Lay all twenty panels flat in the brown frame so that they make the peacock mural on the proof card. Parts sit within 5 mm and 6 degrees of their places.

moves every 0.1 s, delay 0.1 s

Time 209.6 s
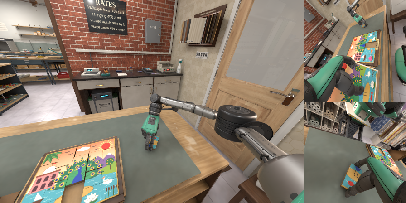C528 R507613345501600500469501405085t515499626i523597627m506601625r490540562l479540557e569553314 L391579258500600500451500413066t515493624i523413625m506413625r490460566l479461559e393545158

R501499499r500501497l500500498
Rt501503500i500501500m500499500l500500498
Rt500503500r500501498l500500498
Rt500503500l500501498
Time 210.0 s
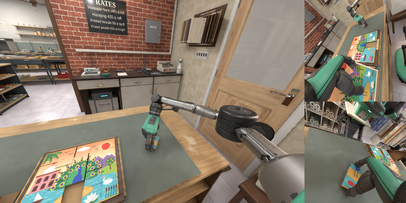C528 R507612345500600500469500405083t515500626i524598627m506600625r490541558l479541553e570553314 L391579258500600500451500413066t515493624i523413625m506413625r490460566l479461559e393545158

R500498500i500499500m500499500r500501499
R500492500i500498500
R498484498500502500500m500498500r499501499
R489479490500511500500t500502500i500498500
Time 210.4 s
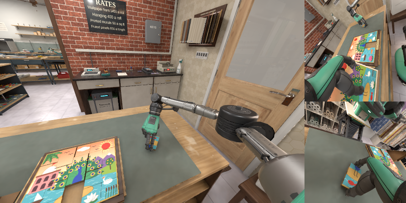C528 R507610345500600500469500405081t515502626i524597627m506599625r490542557l478541552e571552314 L391579258500600500451500413066t515493624i523413625m506413625r490460566l479461559e393545158

R479479481500523500500t500503500e518491496
R469484472500534500500m501499500e523492494
R463491466500540501500t500496499i500500499m501495500r500498509l501498508e527495491
R460496463500543501500t500497499i500494499e524497491
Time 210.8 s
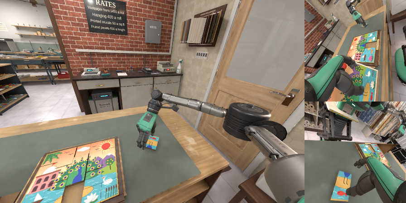C528 R497603336501600501436501423076t515505626i524596627m506597625r490542557l478541552e579549311 L391579258500600500451500413066t515493624i523413625m506413625r490460566l479461559e393545158

R460499463499544501500i500493499m500495500e518495493
R464500467499540501500t500501499i500498499m500495500r500500503e511492496
R478500479500524501500i500498500
R492499492500509501500t500503500
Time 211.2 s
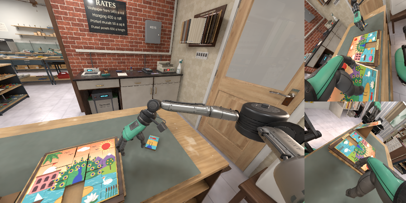C528 R482603322501600500405501470073t515502625i524590625m507590625r490540566l479539560e583547310 L391579258500600500451500413066t515493624i523413625m506413625r490460566l479461559e393545158

Ri500496500m500498500r500500499
Rt500501500i501500500m499500500r501500500
R502500501500498500500t500495500i500506500m500505500
R505499504500494500500t500489500i500512500m500511500
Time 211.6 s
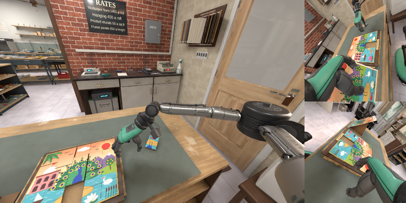C528 R481603321501600500404500473069t515504625i524588626m506589625r490540566l479539560e584547310 L391579258500600500451500413066t515493624i523413625m506413625r490460566l479461559e393545158

R512500511500487500500t500485499i500514500m500515500
R522501520500476499500r499500500
R531501527500466500500i500505500
R536500532500459500500
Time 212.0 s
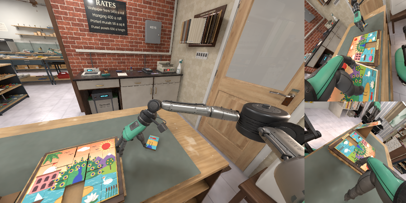C528 R488603327501600500414501450096t515490624i524603625m506604626r490540566l479539560e582549310 L391579258500600500451500413066t515493624i523413625m506413625r490460566l479461559e393545158

R538501533500457500500e478500508
R536502532500459500500e474498509
R531505527500465500500e475499508
R520510517501477499500
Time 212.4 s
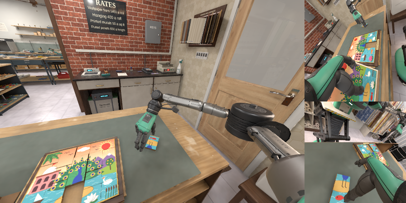C528 R503604341499600500457500410096t515489623i524603625m506604626r490540566l479539560e573550313 L391579258500600500451500413066t515493624i523413625m506413625r490460566l479461559e393545158

R510511508501489499500
R503507503
R501502501500499499500
hold
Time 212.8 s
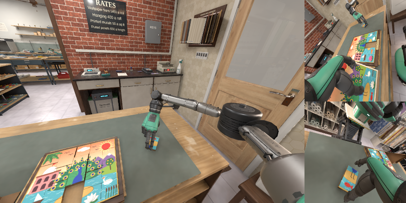C528 R507607344500600500471500404096t515489623i524603625m506604626r490540566l479539560e571551314 L391579258500600500451500413066t515493624i523413625m506413625r490460566l479461559e393545158

hold
R500506499501499499500t500502501i500499500m500499500
R499512499i500499500
R499514499501499499500i500501500
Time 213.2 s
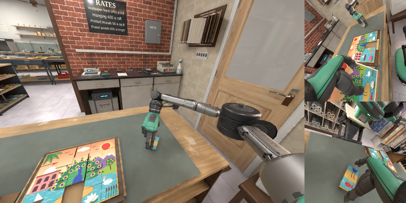C528 R507609344501600501472501404096t515489624i524601626m506604625r490540566l479539560e570552314 L391579258500600500451500413066t515493624i523413625m506413625r490460566l479461559e393545158

R500511500m500499500
R500508500
R500505500
hold
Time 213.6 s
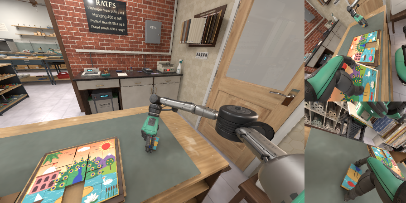C528 R507613344501600502473502404096t515491624i524602626m506603625r490540566l479539560e570553314 L391579258500600500451500413066t515493624i523413625m506413625r490460566l479461559e393545158

hold
hold
R501501500t500507500i500497499m500494500
R501500500t500512500i500491499m500488500
R501499500t500512500i500490499m500487500
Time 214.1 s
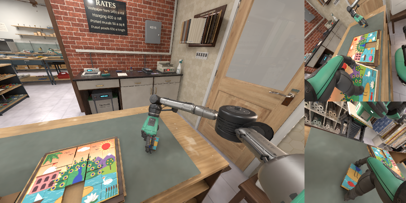C528 R507613344501600501473501404090t515495624i524599626m506602625r490540566l479539560e570553314 L391579258500600500451500413066t515493624i523413625m506413625r490460566l479461559e393545158

Rt500501500i500501500m500498500
Rt500505501i500499501m500501500r500500499l500500499
R500499500t500508501i500498501m500500501r500500497l500500497
R500497500t500508501m500497501
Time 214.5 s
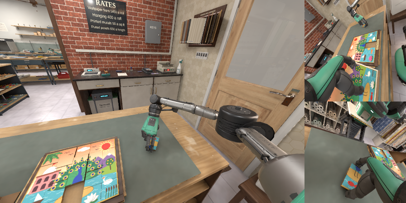C528 R507613344501600502472502404081t515500625i524596626m506596625r490540566l479540559e570553314 L391579258500600500451500413066t515493624i523413625m506413625r490460566l479461559e393545158

R500493500t500508500i500495500m500495500r500500497
R499488499500501500500r500500497l501501498
R497484497500503500500l501501498
R488482489500514500500r500500497l501501498e511492498
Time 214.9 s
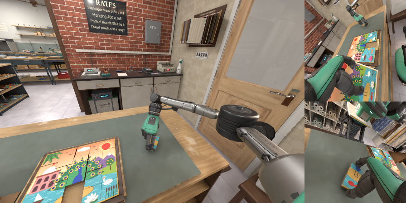C528 R507610344501600502472502404079t515501624i524595625m506595625r490540562l479540556e571552314 L391579258500600500451500413066t515493624i523413625m506413625r490460566l479461559e393545158

R477484479500526500500t501508501r500501497l500500498e519493496
R468489471500535500500e522496494
R463494466500541501500r500501498l500500498e524498492
R461496464500544501500e522496492
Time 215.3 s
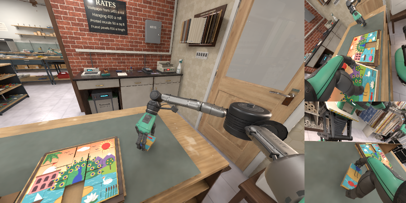C528 R496604335503600502437503423079t515500624i524595625m506595625r490541559l479540554e579549311 L391579258500600500451500413066t515493624i523413625m506413625r490460566l479461559e393545158

R461499464499544501500e516494494
R463500467500541501500r500501499l500501499
R466499469500538501500
R468500470500535502500
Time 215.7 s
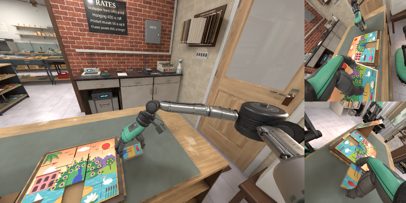C528 R481604320503600501404503473079t515500624i524595625m506595625r490542557l478541552e582546310 L391579258500600500451500413066t515493624i523413625m506413625r490460566l479461559e393545158

R469500471500533502500
R469499472500533501500
R468499471500534500500
R466500469500537500500
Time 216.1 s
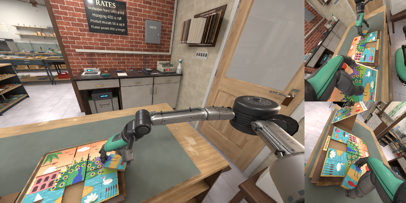C528 R469604310502600499401502516079t515500624i524595625m506595625r490542557l478542552e576543313 L391579258500600500451500413066t515493624i523413625m506413625r490460566l479461559e393545158

R464500467500540501500
R461499465501542501500
R462500466501542500500
R465502468500539500500
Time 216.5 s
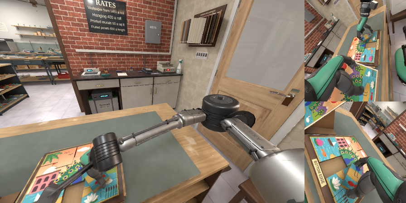C528 R454604297501600499425502566079t515500624i524595625m506595625r490542557l478542552e550546316 L391579258500600500451500413066t515493624i523413625m506413625r490460566l479461559e393545158

R473505474500531500500
R484507483500519500500
R493506492500509500500
R498503498
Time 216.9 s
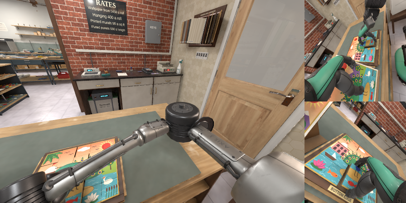C528 R442606286500600499463501593079t515500624i524595625m506595625r490542557l478542552e523551310 L391579258500600500451500413066t515493624i523413625m506413625r490460566l479461559e393545158

hold
R500500500500500500500
hold
R501500499503500500500
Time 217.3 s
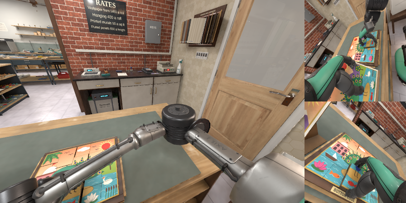C528 R442607285500600499464501593079t515500624i524595625m506595625r490542557l478542552e523552309 L391579258500600500451500413066t515493624i523413625m506413625r490460566l479461559e393545158

R502501498507499499500
R502502498508499499500
R501503499
R500504500
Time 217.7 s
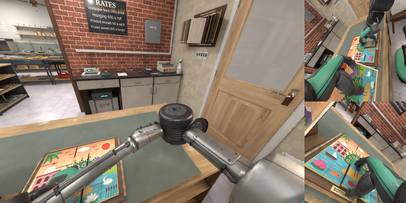C528 R442607285501600507463493593079t515500624i524595625m506595625r490542557l478542552e520551308 L391579258500600500451500413066t515493624i523413625m506413625r490460566l479461559e393545158

R500504500
R500503500
R500502500
Rt499508501i499496501m500497500r499501499
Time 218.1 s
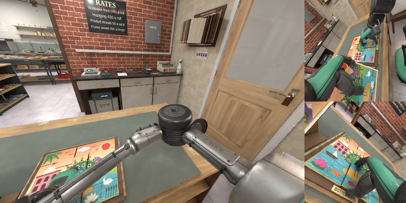C528 R442609285501600507463494593079t515500624i524595625m506595625r490542557l478542552e520551308 L391579258500600500451500413066t515493624i523413625m506413625r490460566l479461559e393545158

hold
hold
hold
Rt500506500i500497500m500497500
Rt500502500i500499500m500499500
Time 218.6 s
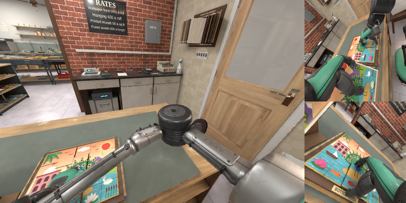C528 R442609285501600507463494593079t515501625i523595625m506595625r489543556l478542552e520552308 L391579258500600500451500413066t515493624i523413625m506413625r490460566l479461559e393545158

Rt500499500i500501500m500501500
Rt500499500i500502500m500502500
Rt500498500i500502500m500502500
Rt500497500i500502500m500503500
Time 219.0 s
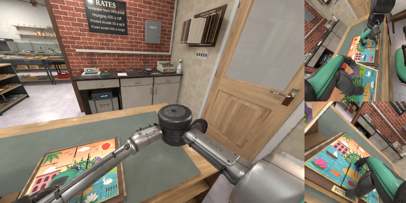C528 R442609285501600507463494593082t515499624i524597625m506597625r489543556l478542552e520552308 L391579258500600500451500413066t515493624i523413625m506413625r490460566l479461559e393545158

Rt500496500i500503500m500504500
Rm500503500
hold
hold
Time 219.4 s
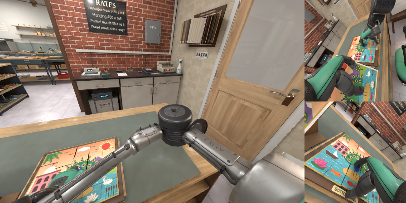C528 R442609285501600507463494593090t515495624i524600625m506601625r489543556l478542552e520552308 L391579258500600500451500413066t515493624i523413625m506413625r490460566l479461559e393545158

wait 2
R501499499
Re499496500
R500499500r500499501l500499501
Rt500499500r500499504l500498504
Rl500499503
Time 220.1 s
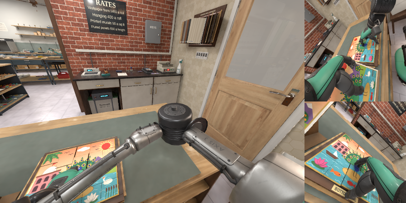C528 R442609285501600507463494593090t515495624i524600625m506601625r490542558l478541553e520551308 L391579258500600500451500413066t515493624i523413625m506413625r490460566l479461559e393545158

Rt500499500r500499503l500500503 Lt500503500i500498500m500498500
R500497500t500499500r501498504l500501503 Lt500508500i500492500m500492500
R501494500l501500502 Lt500513500i500489500m500487500
R504490502r500499503l501500502 Li500490500
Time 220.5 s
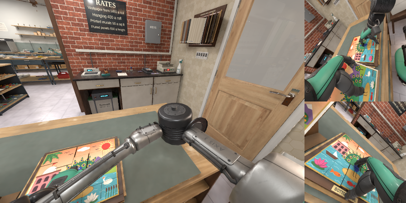C528 R443608285501600507463494593092t515493624i524600625m506601625r490540563l478541557e520550308 L391579258500600500451500413080t515501625i523406626m506405625r490460566l479461559e393545158

R509488506r500501503l501498502
R524488516499500500500r500500502l500499501
R540489526r500501502l500499501e546491518
R551491534498500500500e563490519
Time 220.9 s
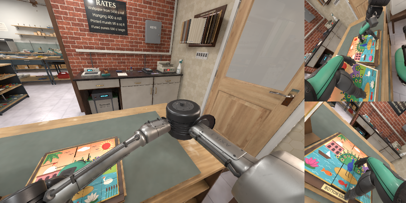C528 R450603290501600507463494593092t515493624i524600625m506601625r490540565l478539559e526549311 L391579258500600500451501413092t515507624i523400625m506400625r490460566l479461559e393545158

R556492537498500500500e572491514
R559494538498500500500e579493506
R559494538498500500500e581493496
R558495538e581494487
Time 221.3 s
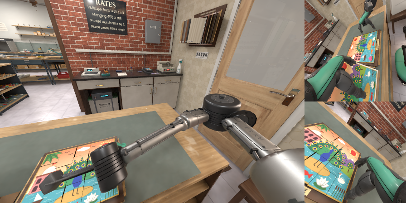C528 R476600307500600503463497593092t515493624i524600625m506601625r490540566l478539559e564544315 L391579258500600500451500413092t515507624i523400625m506400625r490460566l479461559e393545158

R558495538498500500500e578495477
R555495536e570497470
R548495532499501500500e558498469
R535497523499501500500
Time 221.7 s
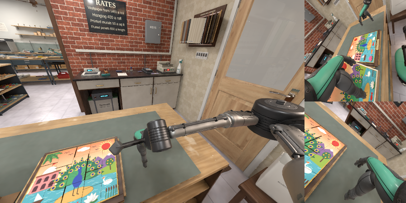C528 R496599320500600501463499593092t515493624i524600625m506601625r490540566l478539559e588543307 L391579258500600500451500413092t515507624i523400625m506400625r490460566l479461559e393546158

R522499513
R509498507
hold
hold
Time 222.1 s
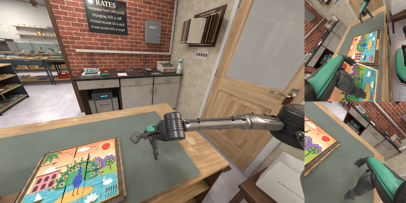C528 R505598325500600500463500593092t515493624i524600625m506601625r490540566l478539559e600543300 L391579258500600500451500413092t515507624i523400625m506400625r490460566l479461559e393545158

hold
R501500500
hold
hold
hold
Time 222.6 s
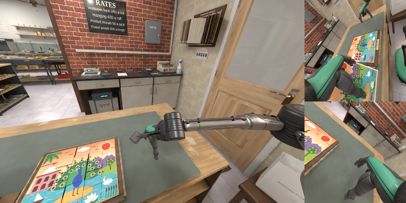C528 R505598325500600500463500593092t515493624i524600625m506601625r490540566l478539559e600543300 L391579258500600500451500413092t515507624i523400625m506400625r490460566l479461559e393545158

hold
hold
hold
hold
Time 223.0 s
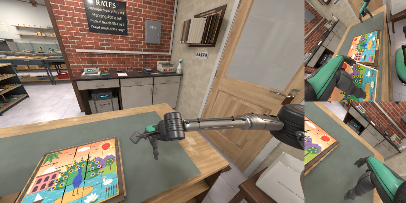C528 R505598325500600500463500593092t515493624i524600625m506601625r490540566l478539559e600543300 L391579258500600500451500413092t515507624i523400625m506400625r490460566l479461559e393545158

hold
hold
hold
hold
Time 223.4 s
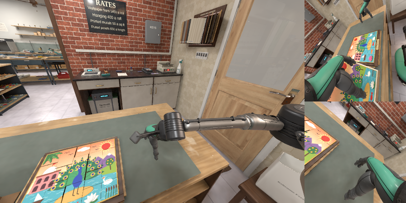C528 R505598325500600500463500593092t515493624i524600625m506601625r490540566l478539559e600543300 L391579258500600500451500413092t515507624i523400625m506400625r490460566l479461559e393545158

done
